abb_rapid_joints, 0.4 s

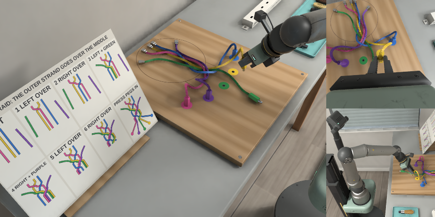R joints -79 -12 -52 123 -47 46 65, 474 85 71, 55 -15 -82, -21 -98 4, 17. Torso joints 315. Camera 184 870 751, 41 -52 -75, -79 -61 0
MoveAbsJ [-79.5,-11.8,-51.7,122.7,-46.6,46.2,65.2], vmax, fine, tool0;
g_MoveTo 16.6;
Set_torso [314.6];

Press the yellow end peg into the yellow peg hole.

MoveAbsJ [-71.0,-7.0,-45.8,129.2,-69.3,35.2,92.0], vmax, fine, tool0;
g_MoveTo 0.0;
